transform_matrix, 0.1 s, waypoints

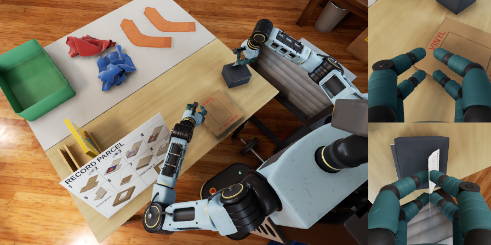R 572 -247 965, 19 -4 -98, 95 -23 19, 0, tips 19 -6 130, 19 6 131, -19 6 131, -19 -6 130. L 480 78 913, 46 -67 -59, -82 -57 0, 9, tips 18 13 131, 19 -13 131, -19 -13 131, -19 12 131. Base. Camera 149 370 1789, 33 -21 -92, -53 -85 1
right matrix: 0.230 0.955 0.189 0.572 0.973 -0.226 -0.044 -0.247 0.001 0.194 -0.981 0.965; gripper: 0.000; thumb: 0.019 -0.006 0.130; index: 0.019 0.006 0.131; middle: -0.019 0.006 0.131; ring: -0.019 -0.006 0.130
left matrix: 0.334 -0.822 0.461 0.480 -0.481 -0.570 -0.666 0.078 0.810 0.001 -0.586 0.913; gripper: 0.009; thumb: 0.018 0.013 0.131; index: 0.019 -0.013 0.131; middle: -0.019 -0.013 0.131; ring: -0.019 0.012 0.131
base: 0.000 0.000 0.000

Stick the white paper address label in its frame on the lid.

right matrix: 0.230 0.955 0.186 0.577 0.973 -0.226 -0.046 -0.245 -0.002 0.192 -0.981 0.993; thumb: 0.019 -0.002 0.128; index: 0.019 -0.003 0.127; middle: -0.019 -0.002 0.127; ring: -0.019 0.003 0.126
left matrix: 0.338 -0.819 0.464 0.480 -0.480 -0.574 -0.664 0.077 0.810 0.001 -0.587 0.913; ring: -0.019 0.013 0.131
